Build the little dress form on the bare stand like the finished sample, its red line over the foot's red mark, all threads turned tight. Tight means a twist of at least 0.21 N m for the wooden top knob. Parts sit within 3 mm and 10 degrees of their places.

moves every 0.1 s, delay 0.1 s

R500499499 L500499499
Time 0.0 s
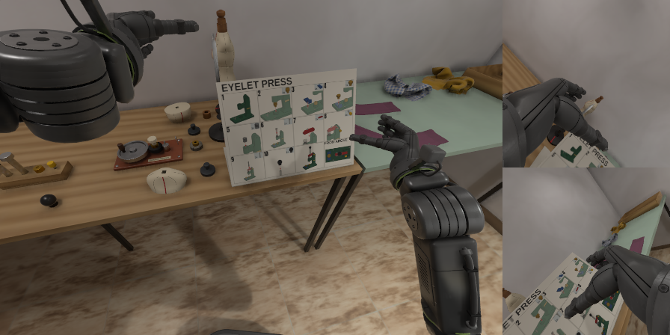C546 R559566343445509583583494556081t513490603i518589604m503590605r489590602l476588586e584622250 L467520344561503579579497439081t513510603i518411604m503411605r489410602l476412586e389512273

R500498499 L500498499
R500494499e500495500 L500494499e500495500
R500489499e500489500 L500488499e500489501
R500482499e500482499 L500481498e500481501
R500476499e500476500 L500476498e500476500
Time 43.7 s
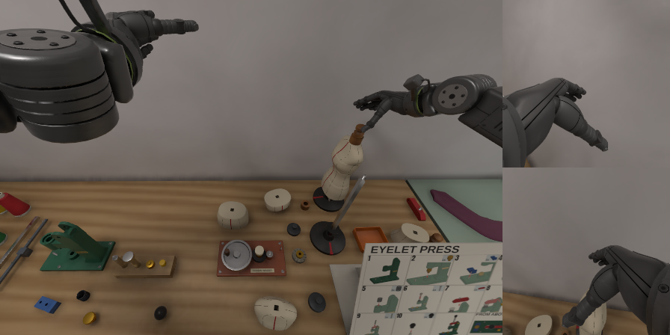C546 R573578374438577515519496598081t513481599i517597600m503598600r489599598l476596580e616554272 L466520344562503579579497439081t513510603i518411604m503411605r489410602l476412586e389512273

R566489480501500507500
R565490476500501507500
R564492473500501508500
R563493469500501508500
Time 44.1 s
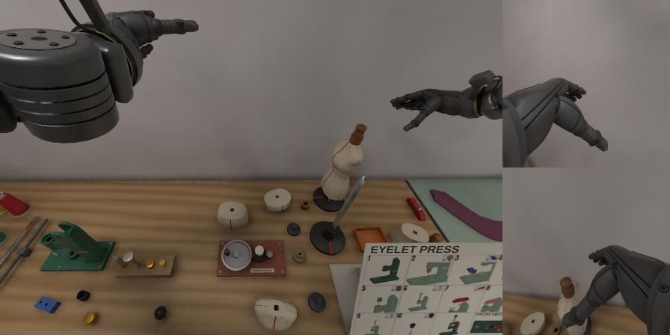C546 R595574368432571516520497598081t513481599i517597600m503598600r489599598l476596580e620555264 L466520344562503579579497439081t513510603i518411604m503411605r489410602l476412586e388512273

R561495466500500508500
R559496463501500508500
R556497461501500507500
R550498461500501507500
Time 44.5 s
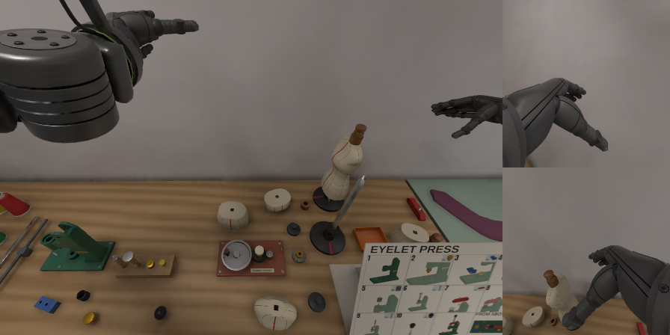C546 R615572358425565517521499598081t513481599i517597600m503598600r489599598l476596580e623556257 L466520344562503579579497439081t513510603i518411604m503411605r489410602l476412586e388512273

R542499464500501506500
R527499475
R514499486
hold
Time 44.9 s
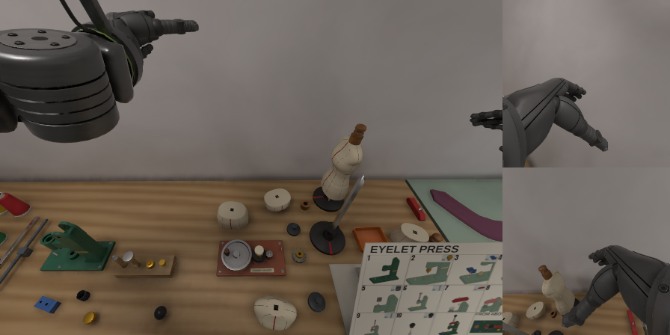C546 R630572347421559518522500598081t513481599i517597600m503598600r489599598l476596580e624557252 L466520344562503579579497439081t513510603i518411604m503411605r489410602l476412586e388512273

hold
hold
hold
hold
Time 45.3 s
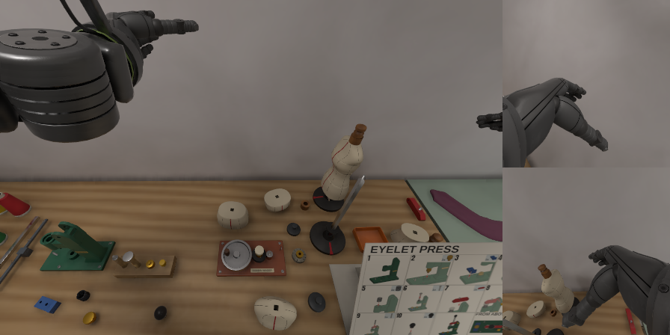C546 R631572346421559518522500598081t513481599i517597600m503598600r489599598l476596580e624557251 L466520344561503579579497439081t513510603i518411604m503411605r489410602l476412586e388512273

hold
R497499499
R496499499
hold
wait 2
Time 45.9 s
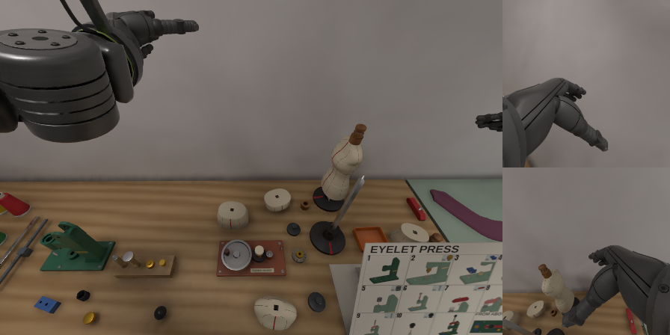C546 R631572346421559518522500598081t513481599i517597600m503598600r489599598l476596580e624557251 L466520344561503579579497439081t513510603i518411604m503411605r489410602l476412586e388512273

hold
Lt500501500i500498500
Lt500507497i500492496m500495498r500498499
R498498499 Lt500514493i500488493m500490494r500492496l499496497
Lt499517489i500483489m500483488r500486492l499491493
Lt499514489i500485489r500485490l498485486
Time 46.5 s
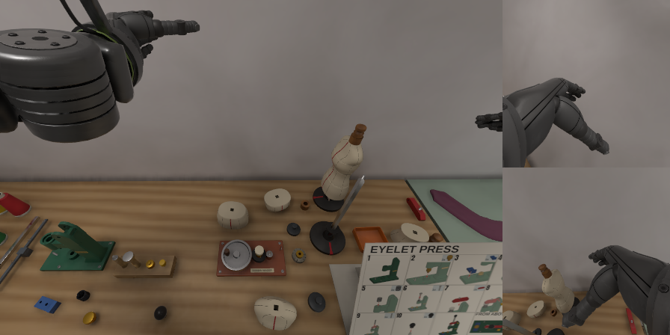C546 R631572346421559518522500598081t513481599i517597600m503598600r489599598l476596580e624557251 L466520344561503579579497439081t513517601i518406602m503406603r489407601l476412585e388512273

Li500489491m500491493l499487488
Lt501504495m500494495r500494495
Li500497496m500496497r500495495
Ll499497496
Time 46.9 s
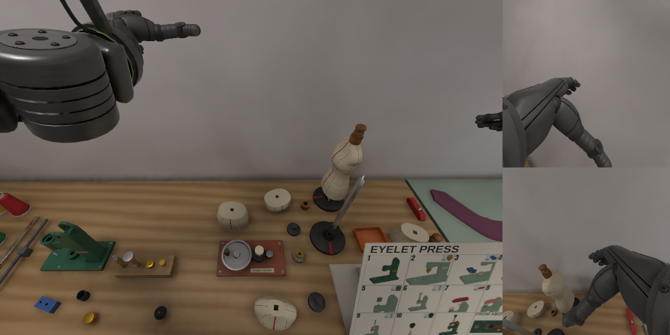C546 R631572346421559518522500598081t513481599i517597600m503598600r489599598l476596580e624557251 L466520344561503579579497439081t512531590i518392592m503392592r489392591l475399574e388512273

L499501499r500498498l499497496
L500505500497501499500
L502512502492502497500
L505522505486503494500
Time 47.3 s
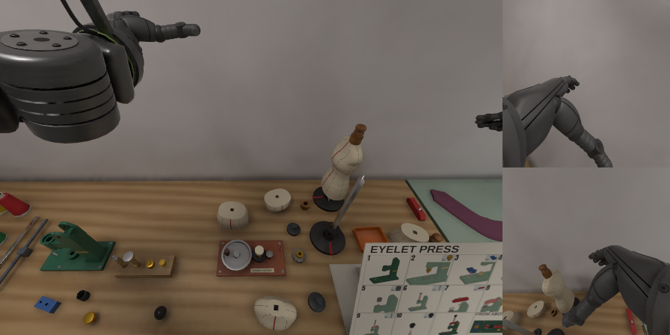C546 R631572346421559518522500598081t513481599i517597600m503598600r489599598l476596580e624557251 L467521344562504579579496438081t513531589i518390590m503389591r489389588l475397573e388512274

L508533506480504491500
L512544505474505488500l499498497
L517552503468506484500e503514520
L522559498461506480500e503518523
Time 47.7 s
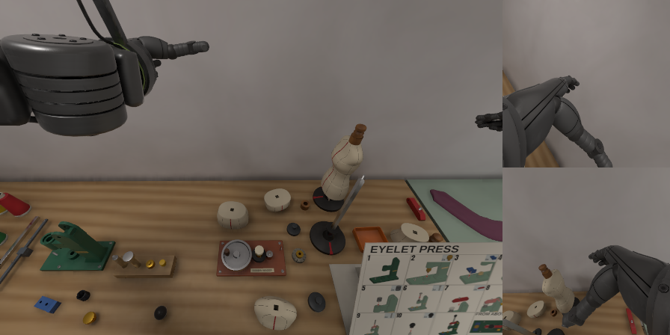C546 R631572346421559518522500598081t513481599i517597600m503598600r489599598l476596580e624557251 L470530346566513574575477438081t513531589i518390590m503389591r489389588l475397572e389514277

L528563492456506476500e504522526
L533564484451506471500e504525526
L539560476446505466500e504529526
L543551469442503461500e503534526
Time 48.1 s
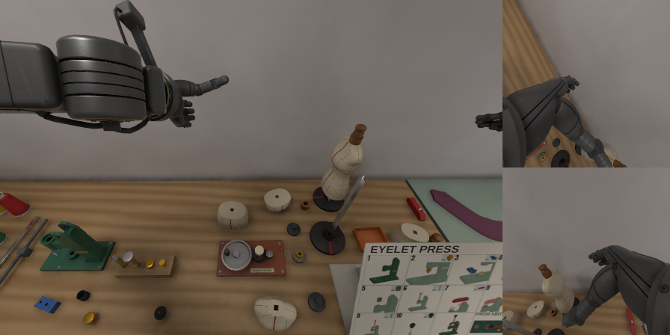C546 R631572346421559518522500598081t513481599i517597600m503598600r489599598l476596580e624556251 L479551344575527560559433455081t513531589i518390590m503389591r489389588l475397572e390520285

L546539466439499457500e504539526
L547525468435494453500
L545510474432489451500
L540497486430484449500
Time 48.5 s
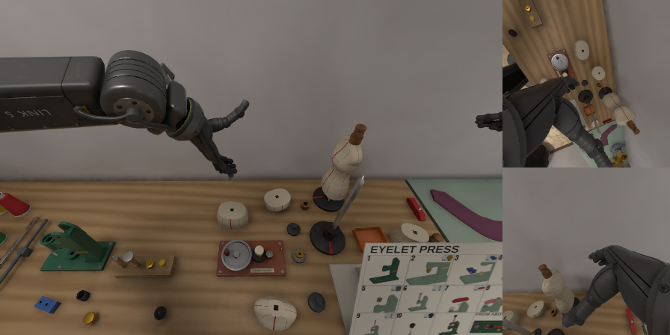C546 R631572346421559518522500598081t513481599i517597600m503598600r489599598l476596580e624556251 L494566334588523543518403515081t513531589i518390590m503389590r489389588l474396572e392532293

L532487502428479449500
L521485521426474449500
L508489539424469452500e501559505
L494501556422465455500e501558500
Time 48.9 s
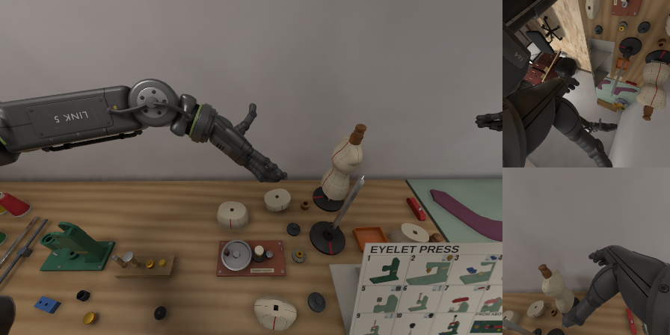C546 R631572346421559518522500598081t513481599i517597600m503598600r489599598l476596580e624556251 L507564332586509550460451577081t513531588i518390590m503389590r489389588l474396571e393548298

L481517567421463459500e500555495
L469538571420462463500
L460558567421462468500
L454576557422464471500
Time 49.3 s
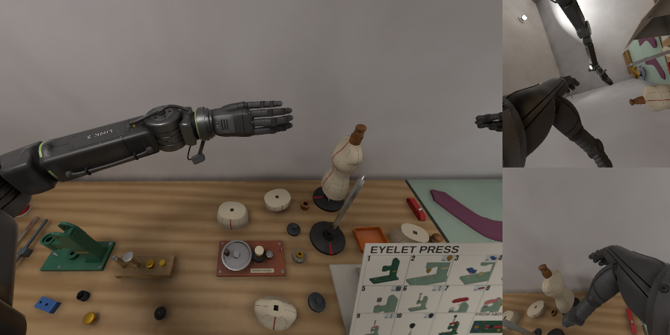C546 R631572346421559518522500598081t513481599i517597600m503598600r489599598l476596580e624556251 L503568353568526568429546553081t513531589i518390590m503389590r489389588l474396571e393566298

L452589543424466475500
L452597527427469477500e500545477
L455599512431472480500e500541476
L459596497436476481500e500537475
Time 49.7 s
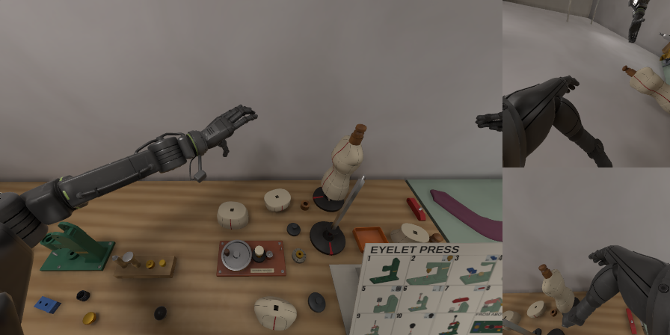C546 R631572346421559518522500598081t513481599i517597600m503598600r489599598l476596580e624556251 L488596369557563552445577467081t513531588i518390590m503389590r489389588l474396571e392582292

L465588485441480483500e499531475
L470578478447483484500e500526477
L476566475454486486500e500522479
L481553474462488488500e500518482
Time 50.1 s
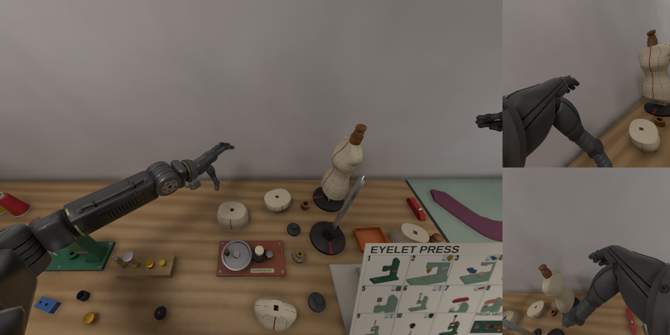C546 R631572346421559518522500598081t513481599i517597600m503598600r489599598l476596580e624556251 L476626366564575516473541413081t513531588i518390590m503389590r489389588l474395571e392593283

L486541477470491490500e500514485
L489529481477493493500e500510489
L493519486485496495500
hold
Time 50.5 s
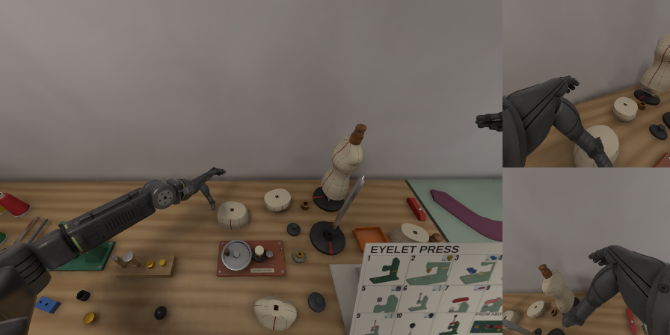C546 R631572346421559518522500598081t513481599i517597600m503598600r489599598l476596580e624556251 L471641358572569496488507401081t513531588i518390590m503389590r489389588l474395571e392598278

L498504496496499499500
hold
hold
hold
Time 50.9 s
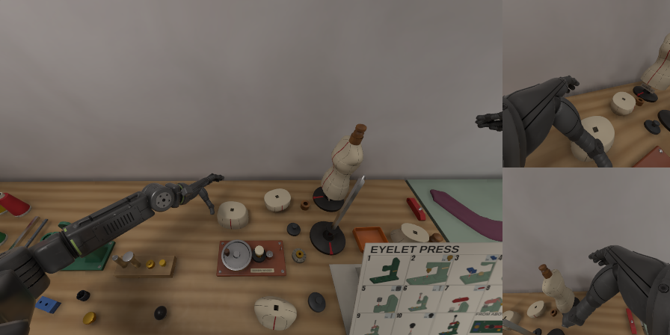C546 R631572346421559518522500598081t513481599i517597600m503598600r489599598l476596580e624556251 L470644356574567492490500401081t513531588i518390590m503389590r489389588l474395571e392599277

hold
hold
hold
L498499498
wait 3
L502517498
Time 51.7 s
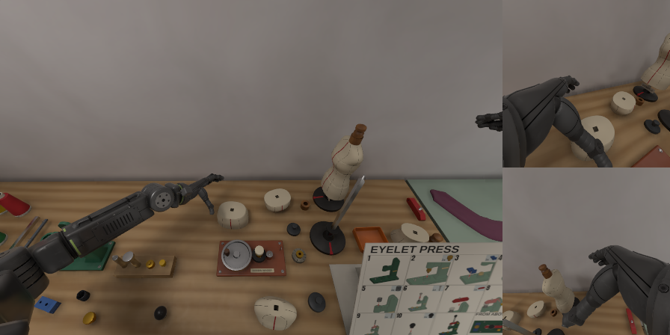C546 R631572346421559518522500598081t513481599i517597600m503598600r489599598l476596580e624556251 L470644355574567492490500401081t513531588i518390590m503389590r489389588l474395571e391598277

L505534498
L510548497501499500500
L514551497
L516545497
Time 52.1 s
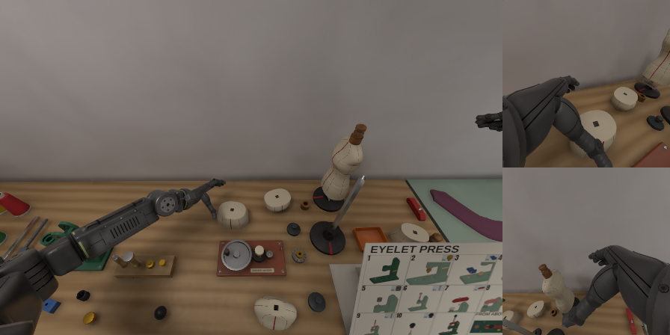C546 R631572346421559518522500598081t513481599i517597600m503598600r489599598l476596580e624556251 L472652355574567492490500401081t513531588i518390590m503389590r489389588l474395570e395602277

L515537497
L512527497
L509520498
L505511499
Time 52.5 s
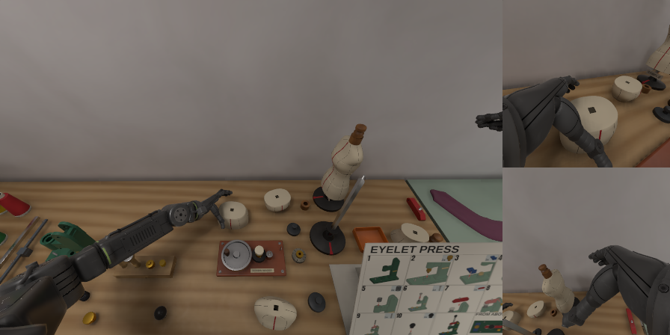C546 R631572346421559518522500598081t513481599i517597600m503598600r489599598l476596580e624556251 L477666354574567493490500400081t513531588i518390590m503389590r489389588l474395570e403609277

L502505499
hold
hold
hold
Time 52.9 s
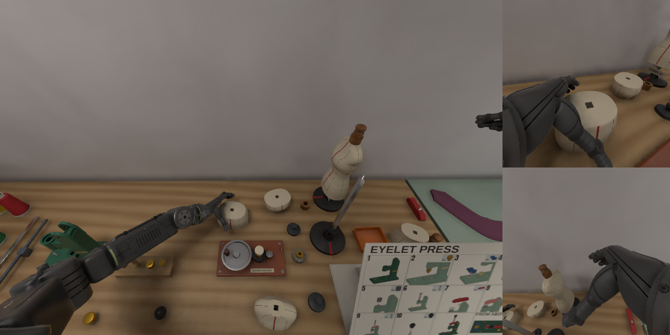C546 R631572346421559518522500598081t513481599i517597600m503598600r489599598l476596580e624556251 L478669354574567493491501400081t513531588i518390590m503389590r489389588l474395570e405611277

Lt500497503i500502503m500503503r500503502l501503503
Lt500495505i500505504m500505504r500505504l502505505
Li500505504m500505504r500505504l502505505
Li500507505m500505504r500504504l501505505
Lm500505504r500504504l500505504
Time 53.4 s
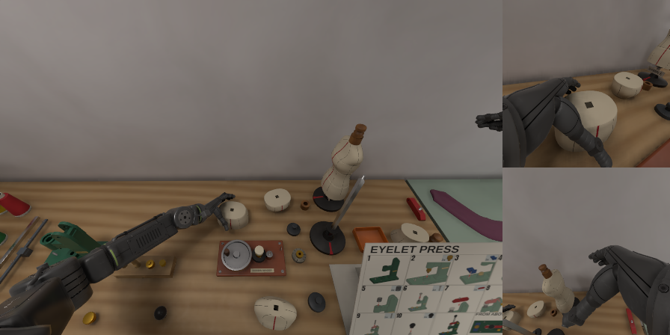C546 R631572346421559518522500598081t513481599i517597600m503598600r489599598l476596580e624556251 L479669354574567493491500400081t513527593i517394593m503393594r489393591l476402577e405611277

Lt500498502i500505504m500505504r500505504l500505504
Lt500498502i500505504m500505504r500506504
Lt499496503i500506504m500505504r500507504l500505504
Lt500496503i500507504m500506503r500506504
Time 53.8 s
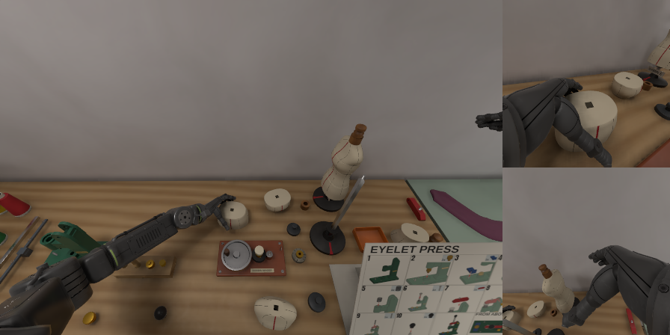C546 R631572346421559518522500598081t513481599i517597600m503598600r489599598l476596580e624556251 L478669354574567493491500400081t513525595i517400598m503399599r489399596l477407582e405611277

Lt500495502i500508504m500506503r500506503l500505503
Lt500495503i500507504m500506503r500505503l500505503
Lt500495503i500506503m500505503r500506503l500503502
Li501500500m500505502r500505502l500501501
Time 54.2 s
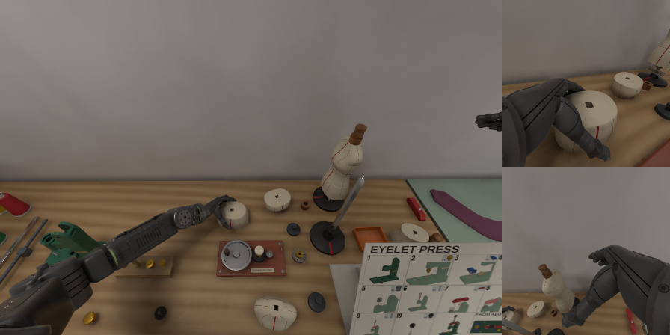C546 R631572346421559518522500598081t513481599i517597600m503598600r489599598l476596580e624556251 L478669354574567493491501400081t513519598i517409603m503406603r490406600l477413586e405611277

Lt500496502i500499499m500505501r500505501
Lt500493503m500505500r500505500l500503502
Lm500506500r500505500
Lt500495502m500506500r500505500l500503502
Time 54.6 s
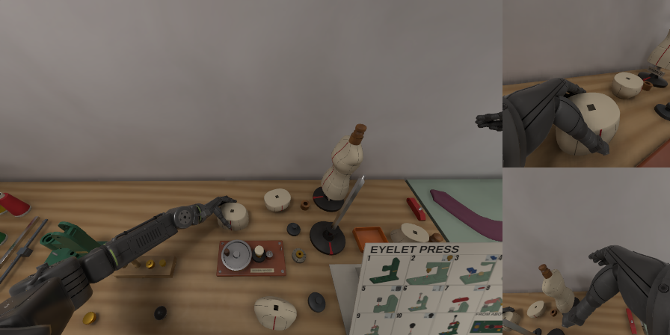C546 R631572346421559518522500598081t513481599i517597600m503598600r489599598l476596580e624556251 L478669354574567493491501400081t513514602i518411604m503413605r490413602l477415587e405611277

Lt500496501m500506500r500505500l500503501
Lt500495501i500504501m500502500r500501500l500502501
Lt500479504i500511503m500505501r500503501
Lt501464502i500517503m500509500r500505501
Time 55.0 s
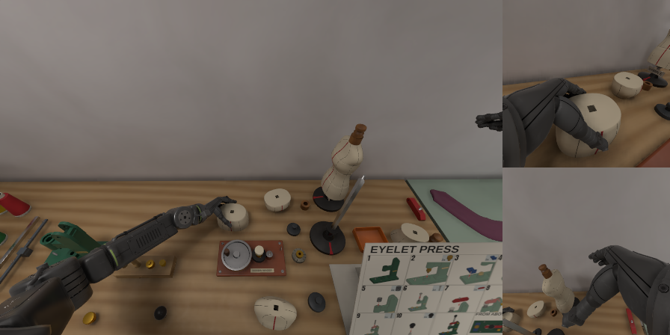C546 R631572346421559518522500598081t513481599i517597600m503598600r489599598l476596580e624556251 L478669354574567493491501400081t513510603i517415606m504417605r490416602l477420590e405611277

Lt501460501i500516502m500511500r500506501
Lt501459500i499518501m500515499l500502501
Lt500458500i499519501
hold
Ll500502501
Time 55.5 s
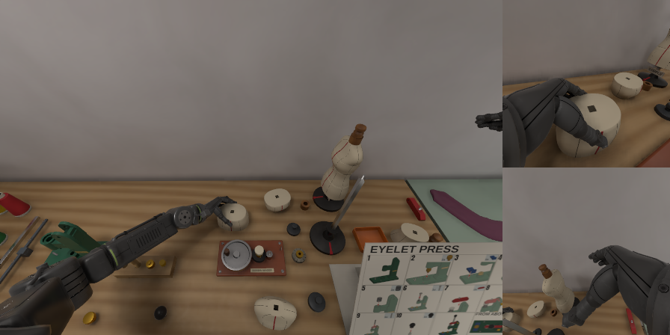C546 R631572346421559518522500598081t513481599i517597600m503598600r489599598l476596580e624556251 L478669354574567493491501400076t513507604i518419607m503418605r489417602l477421590e405611277

hold
hold
L497488498
L494474496t498460500m501516499r501507501
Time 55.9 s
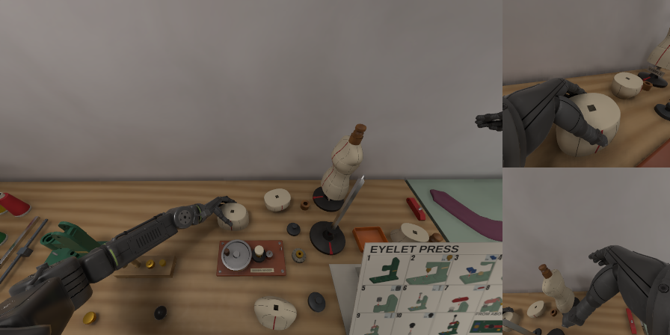C546 R631572346421559518522500598081t513481599i517597600m503598600r489599598l476596580e624557251 L478669354574567494491501400076t514506604i518419606m503417605r489416602l476420590e405611277

L488458490
L481448483
L479442474500499499500
L480439468l502503501
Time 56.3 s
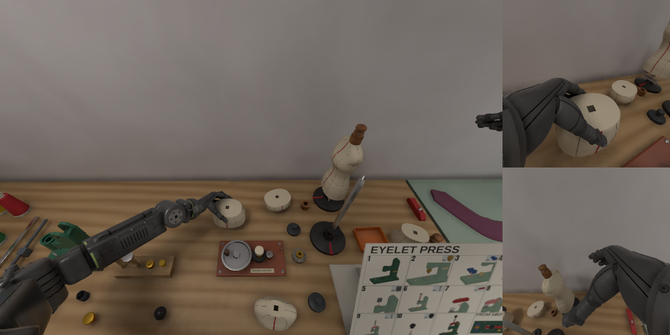C546 R631572346421559518522500598081t513481599i517597600m503598600r489599598l476596580e624556251 L474656351574567494491501400075t513506604i517419606m503417605r489416602l476421590e397606275

L490439465
L501439464
L516440467500500499500
L528442470
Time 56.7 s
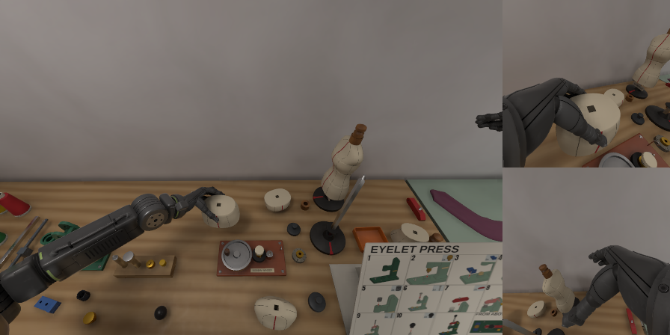C546 R631572346421559518522500598081t513481599i517597600m503598600r489599598l476596580e625556251 L473634339574567494492501400075t513506605i518419606m503417605r489416602l477421590e385598265

L537444475500499499500
L543447478
L546449482t498461500i499516501
L549451484
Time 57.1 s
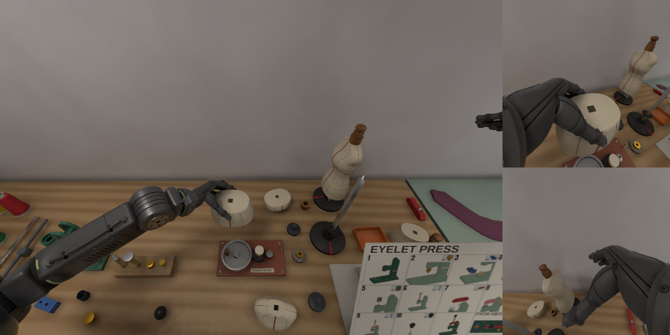C546 R631572346421559518522500598081t513481599i517597600m503598600r489599598l476596580e624556251 L484618333574567495493500400075t513506605i518419606m503417605r489416602l477421590e388601266

L551452486e547519540
L553454487500499500500e554515545
L555456489e556504551
L556457490500499499500e553488558
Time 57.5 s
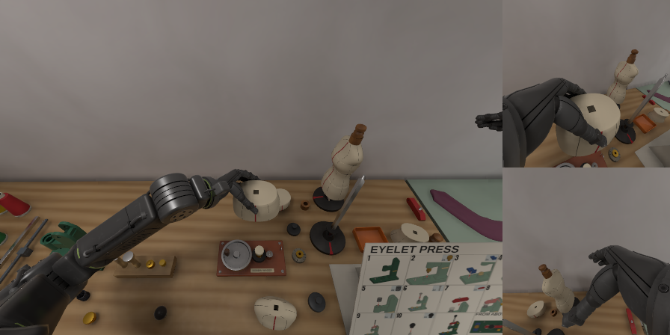C546 R631572346421559518522500598081t513481599i517597600m503598600r489599598l476596580e624557251 L501603328574567496494500400075t513506604i517419606m503417605r489416602l477421590e402608278

L557458492e549472562
L558460494e548459562
L559462497e549450558
L560464500e550443551
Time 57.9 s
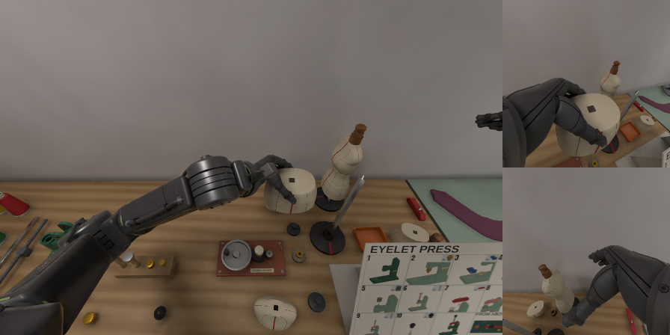C546 R631572346421559518522500598081t513481599i517597600m503598600r489599598l476596580e624556251 L521589326575566496495500400075t513506604i517419606m503417605r489416602l477421590e419602297

L561467504e552438543
L562470508500499500500e552436535
L563475512e550434527
L562480516e548435519
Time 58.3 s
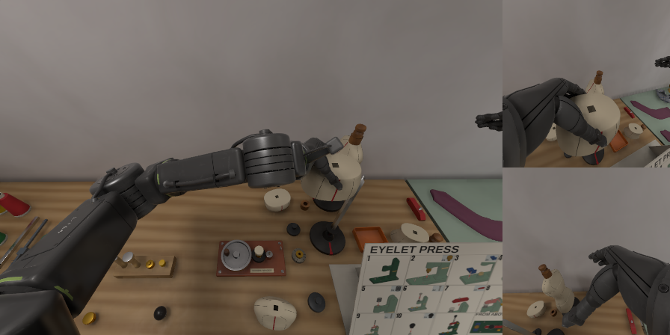C546 R630572346421559518522500598081t513481599i517597600m503598600r489599598l476596580e624556250 L542579328574567496495500400075t513506604i517420606m503417605r489416602l477421590e436583313

L556489519501499499500t497462500m501516500e545449510
L547497520e539468503
L533506516e531490498
L521511511e520502497
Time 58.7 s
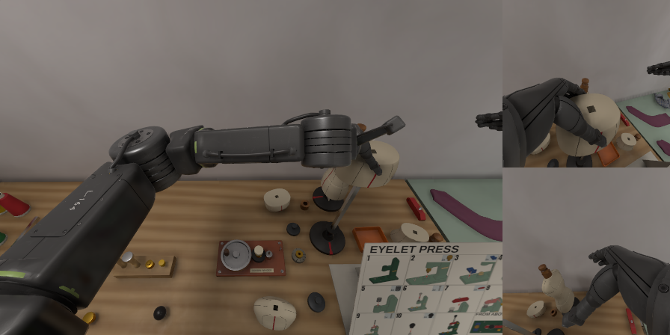C546 R630572346421559518522500598081t513481599i517597600m503598600r489599598l476596580e624556250 L560576334574567498496501400075t512506604i517420606m503417605r489416602l477421590e451565318

L509511506
hold
L499502501
hold
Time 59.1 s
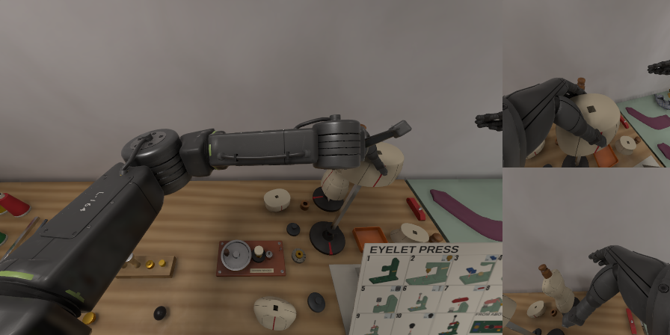C546 R630572346421559518522500598081t513481599i517597600m503598600r489599598l476596580e624556250 L564579336575566498496501400075t512506604i517420606m503417605r489416602l477421590e456566317

L499499499
hold
L499499499499499501500
L498500499498499502500
L498501499497499502500
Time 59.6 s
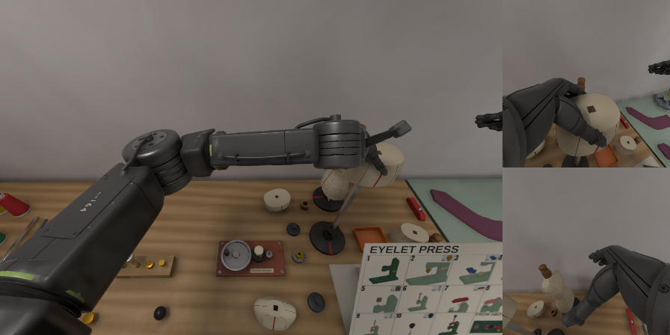C546 R630572346421559518522500598081t513481599i517597600m503598600r489599598l476596580e624556250 L564580337574567498497500400075t512506604i517420606m503417605r489416602l477421590e456566317

L498503499498500502500
L498505499t498462500i499515501r501508501l501504501
L498506499
L499506499
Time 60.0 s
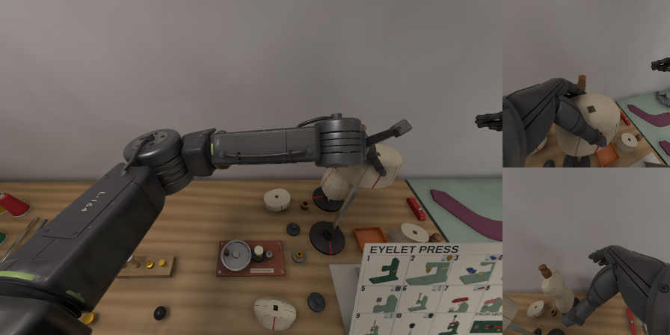C546 R630572346421559518522500598081t513481599i517597600m503598600r489599598l476596580e624556250 L564581337573568497497498400075t512506604i517420606m503417605r489416602l477421590e457566317

L499505499
L499505499
L498506499
L498506499
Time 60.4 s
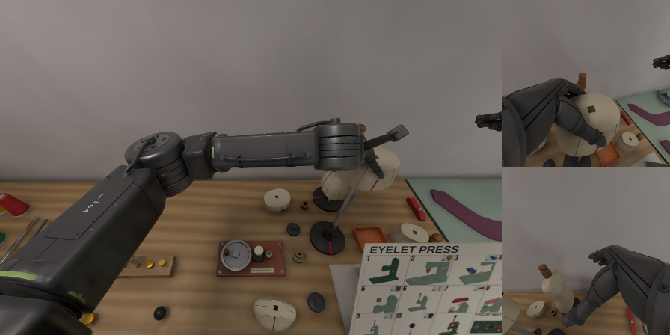C546 R630572346421559518522500598081t513481599i517597600m503598600r489599598l476596580e624556250 L564583337573568497497498400075t512506604i517420606m503417605r489416602l477421590e457567317

L498506499
L499505498
L499505499
L499505499
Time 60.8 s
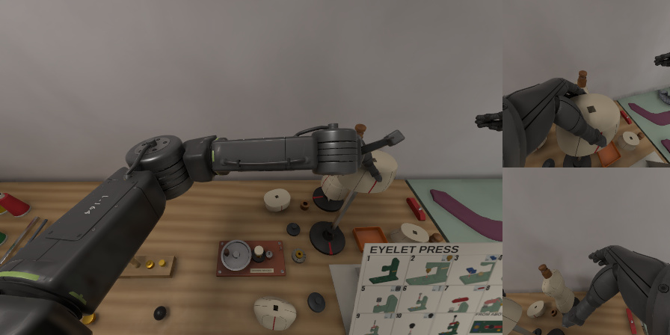C546 R630572346421559518522500598081t513481599i517597600m503598600r489599598l476596580e624556250 L564586337573568496497498400075t512506604i517420606m503417605r489416602l477421590e456569316

L498506499t499463500
L498506499
L498507499
L499505499
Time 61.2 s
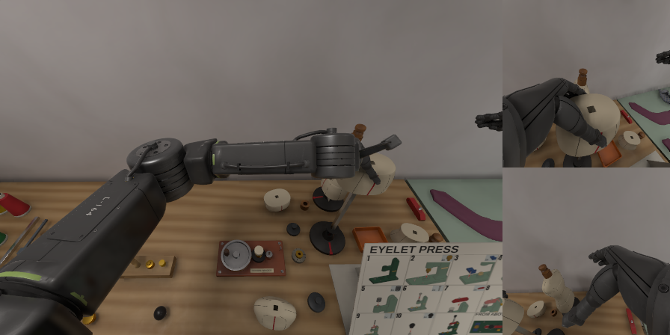C546 R630572346421559518522500598081t513481599i517597600m503598600r489599598l476596580e624556250 L564588337573568497497498400075t512507604i517420606m503418605r489417602l477421590e456570316

hold
hold
hold
L499501498t502459500i500518501m500514499r500504500l500501501
L499513499
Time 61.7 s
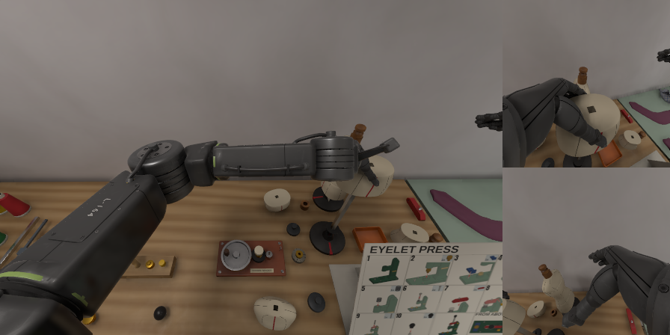C546 R630572346421559518522500598081t513481599i517597600m503598600r489599598l476596580e624556250 L564589337573568496497498400075t513507604i517420606m503418605r489417602l477421590e456571316

L499528499
L499541499
L499549499r501506501
L499554499
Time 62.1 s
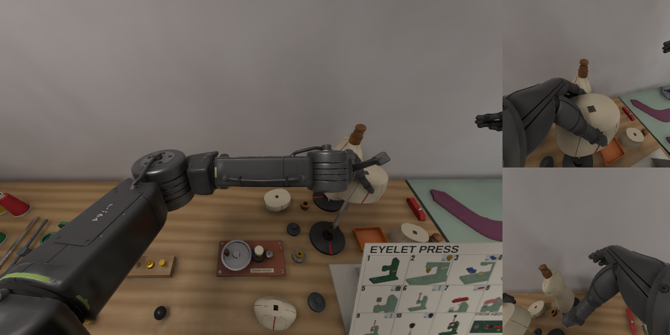C546 R630572346421559518522500598081t513481599i517597600m503598600r489599598l476596580e624556251 L564598337573568496497498400075t514506605i518420606m503417605r489416602l476421590e456575315

L499555499
L499555499
L499554499501500499500
L500554500
